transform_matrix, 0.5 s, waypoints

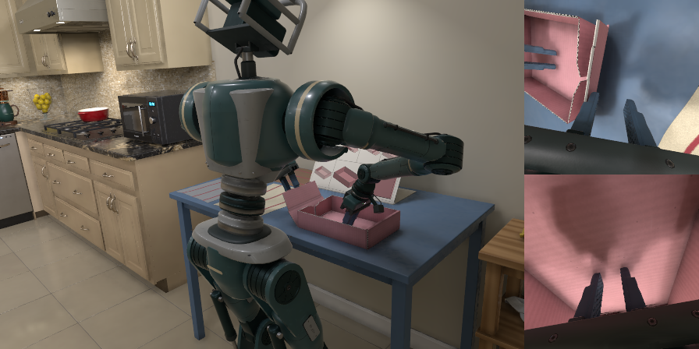R 393 -38 818, 0 40 -91, -100 -1 0, 26. L 390 196 884, 0 -53 -85, 0 85 -53, 36. Base. Camera -672 -778 1374, 65 70 -28, 72 -69 -7
right matrix: 0.007 -1.000 0.002 0.393 -0.914 -0.006 0.405 -0.038 -0.405 -0.005 -0.914 0.818; gripper: 0.026
left matrix: -1.000 -0.001 -0.002 0.390 0.001 0.851 -0.525 0.196 0.002 -0.525 -0.851 0.884; gripper: 0.036
base: 0.000 0.000 0.000

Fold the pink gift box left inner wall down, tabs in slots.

right matrix: 0.005 -1.000 0.001 0.393 -0.917 -0.005 0.399 -0.039 -0.399 -0.003 -0.917 0.809
left matrix: -1.000 0.000 -0.005 0.391 0.002 0.923 -0.386 0.164 0.005 -0.386 -0.923 0.908; gripper: 0.064
